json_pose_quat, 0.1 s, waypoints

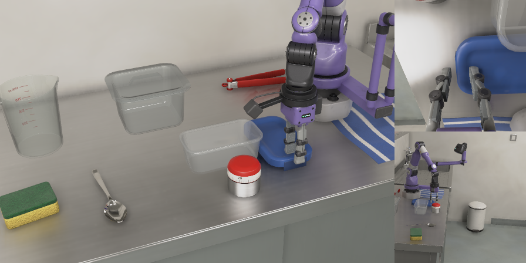R 176 197 37, 0 1 -100, 0 -100 -1, 27. Camera 605 927 607, -26 -81 -53, -94 33 -4
{"arm": {"position": [0.176, 0.197, 0.037], "rotation": [0.003, -1.000, 0.000, 0.000], "gripper": 0.027}}

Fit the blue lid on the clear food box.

{"arm": {"position": [0.175, 0.196, 0.037], "rotation": [-0.001, -1.000, 0.000, -0.001], "gripper": 0.026}}
